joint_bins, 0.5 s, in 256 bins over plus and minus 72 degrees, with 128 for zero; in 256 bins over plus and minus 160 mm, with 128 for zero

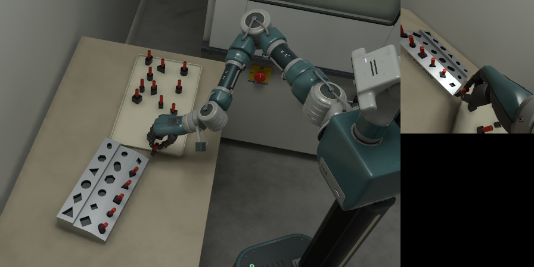R joints 92 84 -116 130 16 -66 95, 481 -344 898, 27 -13 -95, 87 -39 30, 1, tips 15 35 125, 16 58 126, 6 44 67, -10 41 60, -21 40 54. Torso joints 665. Base. Camera 802 566 2213, -28 -55 -79, -94 34 10

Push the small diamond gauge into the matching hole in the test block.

124 103 130 119 130 95 153 0 128 128 128 128 128 128 128 128 128 128 128 128 128 128 128 128 128 128 128
